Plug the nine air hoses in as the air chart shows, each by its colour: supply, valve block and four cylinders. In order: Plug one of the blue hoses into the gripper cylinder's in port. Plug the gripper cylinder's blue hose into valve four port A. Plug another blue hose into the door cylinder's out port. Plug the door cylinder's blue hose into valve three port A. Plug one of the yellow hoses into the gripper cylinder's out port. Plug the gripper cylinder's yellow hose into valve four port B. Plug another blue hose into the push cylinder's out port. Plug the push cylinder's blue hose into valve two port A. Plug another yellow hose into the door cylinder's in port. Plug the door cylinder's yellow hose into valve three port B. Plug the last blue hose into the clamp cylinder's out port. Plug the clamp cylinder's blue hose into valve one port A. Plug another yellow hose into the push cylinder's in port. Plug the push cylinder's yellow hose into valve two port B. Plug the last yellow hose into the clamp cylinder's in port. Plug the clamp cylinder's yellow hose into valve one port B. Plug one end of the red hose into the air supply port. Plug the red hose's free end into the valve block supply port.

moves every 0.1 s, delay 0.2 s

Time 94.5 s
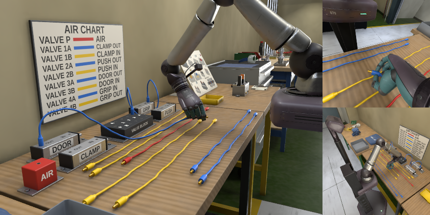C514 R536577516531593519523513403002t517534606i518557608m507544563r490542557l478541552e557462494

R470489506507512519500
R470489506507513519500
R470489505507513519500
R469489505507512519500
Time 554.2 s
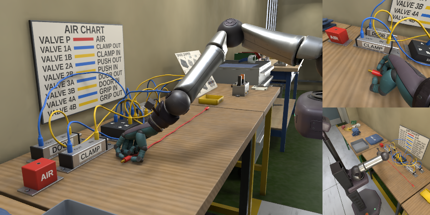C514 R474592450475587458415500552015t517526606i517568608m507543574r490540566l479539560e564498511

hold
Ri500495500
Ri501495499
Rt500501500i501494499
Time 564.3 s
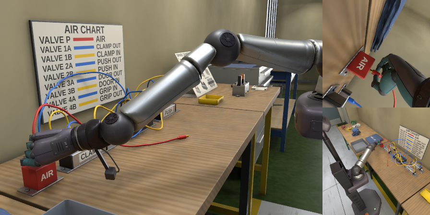C514 R421570417427526564436508423002t517534606i518558608m506545563r490544556l478542551e543508445

R504504501t504524484i506476480
R505507502t504525484
R505510503t504526483i507474479
R505513503
R505514503i507473478r500501500
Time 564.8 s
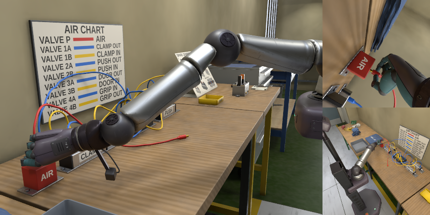C514 R422571417427525564436508424002t517535606i518558608m506545563r490543556l478542551e543508445

R505515503
R505516503
R505517503t505524482i506473479
R504516503
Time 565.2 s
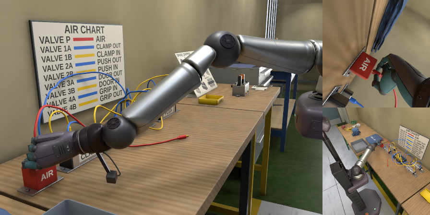C514 R422572417427525564436507424001t516536606i518559609m506545563r490543556l478542551e542509445

R504513502
R503509501
R502505500
R501502499
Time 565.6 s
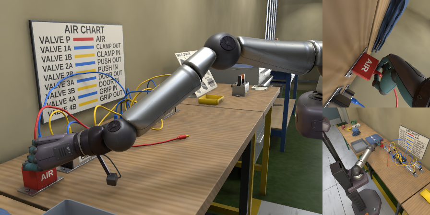C514 R422573417427525564436507424001t516537606i518560609m506545563r490543556l478542551e542510445

R501500499
hold
hold
hold
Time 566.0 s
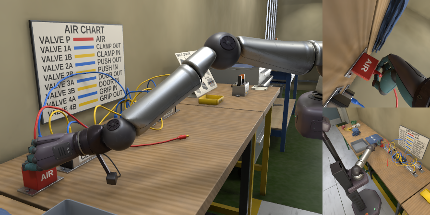C514 R422573417427526564436508424001t516536606i518559609m506545563r490543556l478542551e542510445

R502498501500500500500
R502496500
R502495500
hold
hold
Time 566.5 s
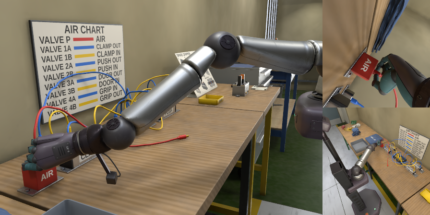C514 R422573417427526564436508424001t517536606i518559609m506545563r490543556l478542551e543509445

hold
R502495500
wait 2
R502498501
hold
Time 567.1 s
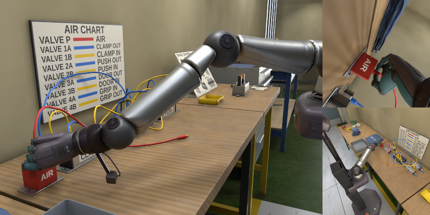C514 R422573417427526564436508424001t518536606i519559609m506545563r490543556l478542551e543508445

hold
hold
Rt501516490i503482489
Rt500503499i500496499
Rt500498500i500502500
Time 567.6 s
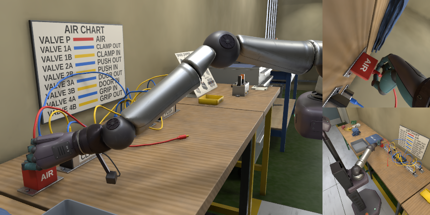C514 R422573417427525564436508424001t518536606i519559609m506545563r490543556l478542551e543509445

Rt500496500i500504500
Rt500493499i500508499m500500502r500499501l500499501
Rt500490501i499509498m500499505r500500503l500500503
R502501500t500494501i499505499m500498507r500499504l500499504
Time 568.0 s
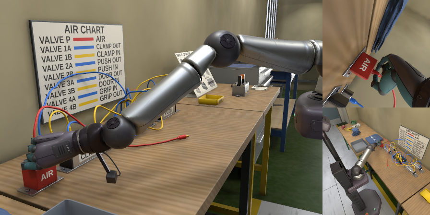C514 R422572417427525564436508424006t518533607i519562609m506545563r490543556l478542551e543508445

Rt499498500i499501500m500499507r500496505l501497504
Rm500500506r500498505l501498505
Rr500499505
R505497498l500500502
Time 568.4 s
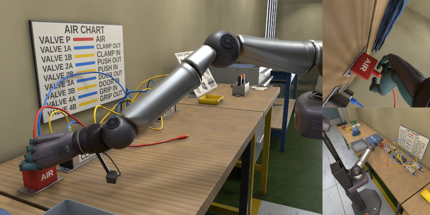C514 R422573417427526564436508424015t517526607i517568608m506543571r490540562l479539556e543509445

R513491491m500500501l500500501
R522485485498501501500l500500501
R529480481493505501500
R532479482488508502500
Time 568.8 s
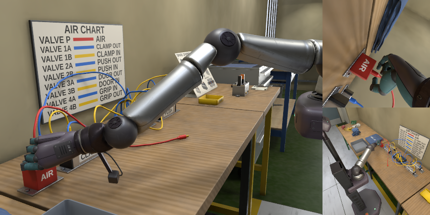C514 R424571415427526564436508424015t517526607i517568608m506543574r490540565l479539559e543507445

R532478484484511503500
R533480488483512503500
R534481492482513503500e505482504
R536484498482514503500
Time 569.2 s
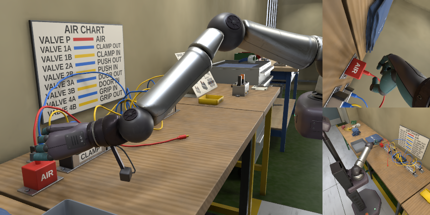C514 R436564409434535566428493431015t517526607i517568608m506543574r490540566l479539559e545496444

R536486504481514503500
R537488508481514503500
R537490510481514503500
R537491512482514504500
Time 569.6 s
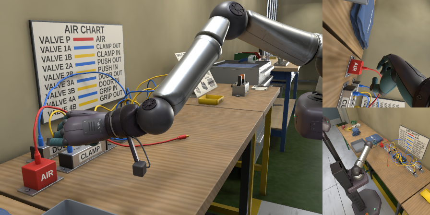C514 R447560408442546567419478445015t517526607i517568608m506543574r490540566l479539559e547490447

R536492514482514504500
R536493516482513503500
R534494519481513503500e505487520
R532496523481514503500e504490523
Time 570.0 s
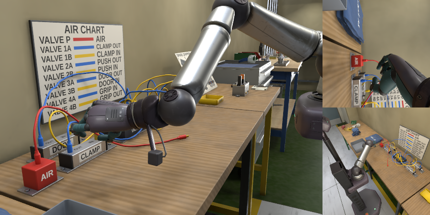C514 R462557413451560563413462468015t517526607i517568608m506543574r490540566l479539559e550482453

R529498527481514503500
R526500531481514503500
R523502534482514503500
R520503535482513503500
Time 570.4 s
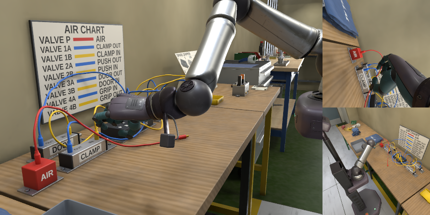C514 R472557420457571556411455489015t517526607i517568608m506543574r490540566l479539559e551479459

R518504536482513503500
R518504537481513503500e508497534
R518504537481514503500e509498535
R518504537481514503500
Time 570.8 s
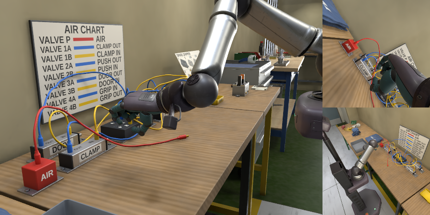C514 R479559433462582543414452517015t517526607i517568608m506543574r490540566l479539559e555476472

R518504536481513503500
R519504537482513503500
R519504537482513503500
R517506537482513503500e517501536
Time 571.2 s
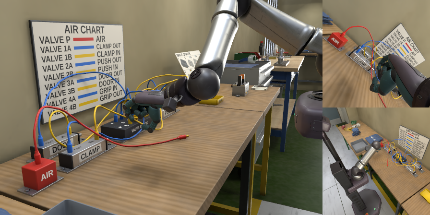C514 R485561444465588531420454539015t517526607i517568608m506543574r490540566l479539559e558475482

R515508537481513503500
R512511537481513503500
R508514537481513503500
R505517536481513503500
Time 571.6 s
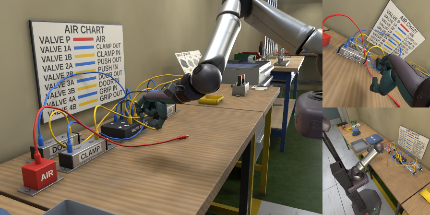C514 R490563456465592516430463561015t517526607i517568608m506543574r490540566l479539559e564474494

R501520535481513504500
R499521534481513504500e513522532
R497522534482513503500e513524531
R496522532482513503500e514525530
